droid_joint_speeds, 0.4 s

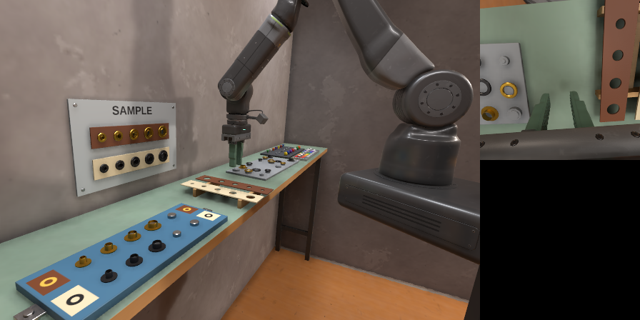R joints -41 48 94 0 39 9, 457 259 64, -1 0 -100, -53 85 0, 29. Torso joints 494. Base. Camera -217 654 244, 83 -51 -22, -51 -86 5

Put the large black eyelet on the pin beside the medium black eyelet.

[0.57, 0.06, -0.16, 0.00, 0.10, -0.57, 0.74, 0.000, 0.000, 0.000, 0.000]
